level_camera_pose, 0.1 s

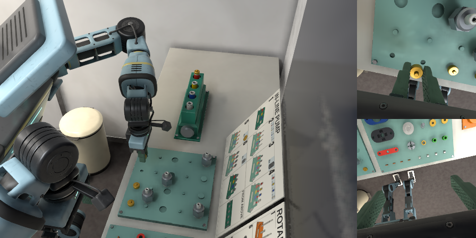R -198 604 346, 0 100 0, -17 0 -99, 110. L -127 918 786, 1 100 0, -16 0 -99, 20. Base. Camera 982, -1 69 72, 100 1 0
R451651337500600500483500401110 L468729446501600500484500401020 B500500500

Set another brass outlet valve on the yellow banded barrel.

L474724457501600500484500401000
